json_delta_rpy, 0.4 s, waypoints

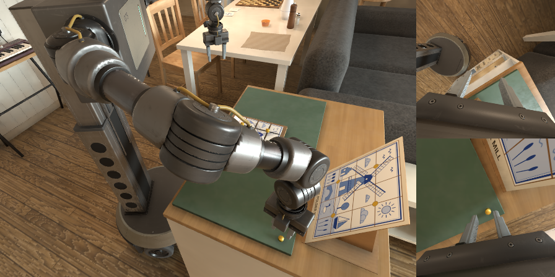R 542 -468 65, 0 0 -100, 76 -65 0, 34. L 379 330 206, 0 0 -100, 97 26 0, 62. Base. Camera 380 -764 724, -5 72 -70, 100 1 -7

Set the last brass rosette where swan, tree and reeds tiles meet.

{"right": {"position": {"x": -0.6, "y": -5.6, "z": -2.4}, "rotation": {"roll": -0.2, "pitch": 0.0, "yaw": -0.1}}, "left": {"position": {"x": 0.0, "y": -0.1, "z": 0.0}}}
